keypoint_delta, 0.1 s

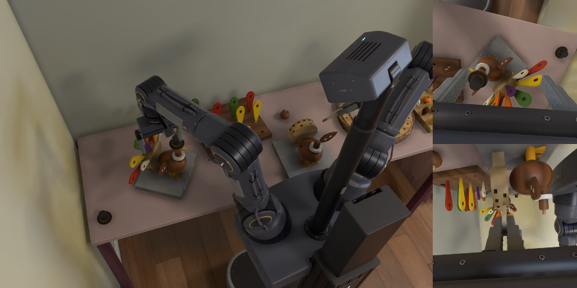R 466 1127 1018, -89 39 -25, 27 0 -96, 6. L -175 977 753, 0 100 0, -91 0 -42, 110. Base. Camera 1318, 0 79 61, 100 0 0

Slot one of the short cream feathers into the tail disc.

R490512495500498495497498506 L500500500 B500500500
